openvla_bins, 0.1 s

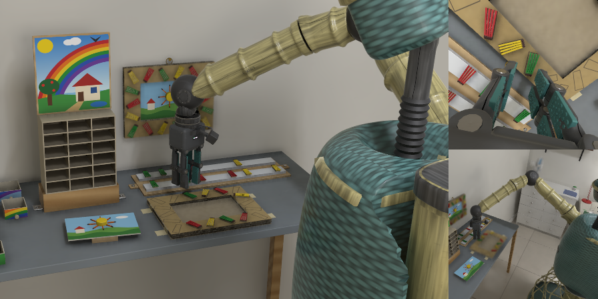R -99 72 1933, -4 93 37, -65 26 -72, 31. Base. Camera 1641, 4 -93 -38

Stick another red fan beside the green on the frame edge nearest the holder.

133 121 144 128 145 136 69 128 128 128
